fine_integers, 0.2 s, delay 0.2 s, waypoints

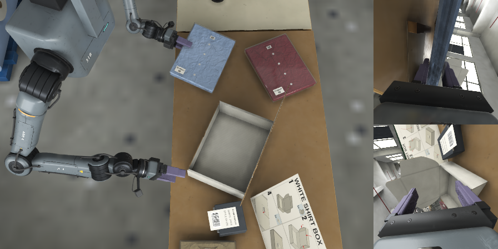R 486 -295 245, 88 23 -42, -41 -10 -91, 94. L 272 352 79, 99 -4 -16, 16 -1 99, 34. Base. Camera 717 -582 1603, -19 34 -92, 93 37 -5
48630,-29482,24539,-16664,12857,-8184,9400,27162,35171,7879,13462,12929,11090,3418,0,0,0

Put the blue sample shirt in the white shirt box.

48647,-29365,24549,-16661,12860,-8183,9400,27569,35282,11920,13366,12834,11125,43,-52,42,5
